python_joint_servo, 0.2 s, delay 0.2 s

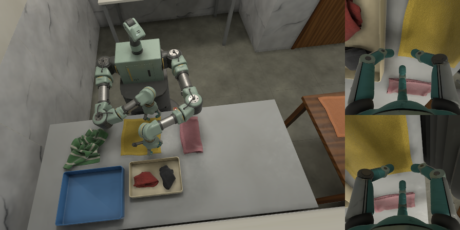R joints 85 4 -77 119 -137 134 110, 324 36 896, 0 -4 -100, -72 70 -3, 44, tips 0 -30 147, 26 15 147, -26 15 147. L joints 95 16 -90 83 -120 109 -106, 539 32 894, 0 -5 -100, -75 -67 3, 44, tips 0 30 147, 26 -15 147, -25 -15 147. Torso joints 266. Base. Camera 953 177 2029, -48 -1 -88, 9 99 -5
right.servo_j([1.486, 0.066, -1.339, 2.077, -2.389, 2.346, 1.912])
right.gripper.move(0.044)
right.move_thumb(0.000, -0.030, 0.147)
right.move_index(0.026, 0.015, 0.147)
right.move_middle(-0.026, 0.015, 0.147)
left.servo_j([1.655, 0.274, -1.569, 1.446, -2.090, 1.896, -1.848])
left.gripper.move(0.044)
left.move_thumb(0.000, 0.030, 0.147)
left.move_index(0.026, -0.015, 0.147)
left.move_middle(-0.025, -0.015, 0.147)
torso.move(0.266)
base.move(0.000, 0.000, 0.000)

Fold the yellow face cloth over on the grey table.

right.servo_j([1.407, 0.223, -1.300, 2.340, -2.399, 2.363, 2.245])
right.move_middle(-0.026, 0.015, 0.146)
left.servo_j([1.627, 0.065, -1.578, 1.274, -2.140, 1.923, -1.622])
left.move_index(0.026, -0.015, 0.146)
left.move_middle(-0.026, -0.015, 0.147)
torso.move(0.264)
